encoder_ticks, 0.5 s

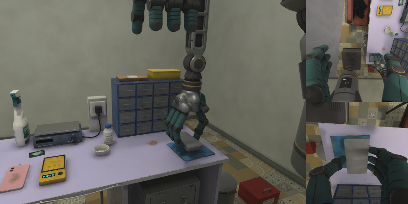R joints 14 48 -24 125 -22 -2 -10, 438 -421 824, 2 0 -100, 100 6 2, 80, tips 0 -55 232, 37 53 234, 0 53 235, -37 53 234. L joints -38 51 -15 64 -6 76 120, 738 -149 1301, 0 0 -100, 0 -100 0, 202, tips 0 120 232, 37 -117 234, 0 -117 234, -37 -117 234. Torso joints 241. Camera 925 338 1257, -36 -89 -29, -93 37 3
2210,2596,1777,3471,1794,2027,1934,80,0,-55,232,37,53,234,0,53,235,-37,53,234,1613,2627,1876,2774,1978,2911,3408,202,0,120,232,37,-117,234,0,-117,234,-37,-117,234,241

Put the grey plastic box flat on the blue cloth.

2228,2650,1764,3471,1790,1979,1926,65,0,-44,230,37,46,233,0,46,234,-37,46,233,1612,2626,1875,2776,1977,2909,3408,202,0,120,232,37,-117,234,0,-117,234,-37,-117,234,241
